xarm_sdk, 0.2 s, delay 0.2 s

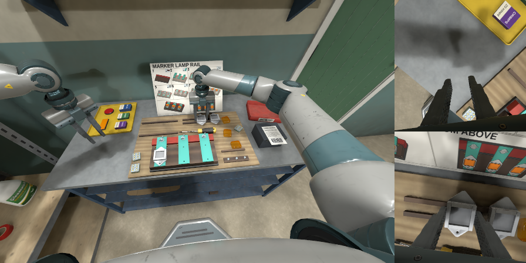R 702 -94 36, 0 0 -100, -1 -100 0, 54. L 517 368 148, 0 0 -100, 78 -62 0, 33. Base. Camera 133 -7 575, 65 -7 -76, -11 -99 0
right.set_servo_cartesian([702.1, -94.4, 35.9, 179.9, -0.1, -0.3])
right.set_gripper_position(357)
left.set_servo_cartesian([517.4, 368.3, 147.9, -179.9, 0.1, 51.7])
left.set_gripper_position(219)
base.move(0.0, 0.0, 0.0)

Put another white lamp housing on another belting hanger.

right.set_servo_cartesian([674.0, -81.8, 93.4, 179.9, -0.1, -0.3])
right.set_gripper_position(291)
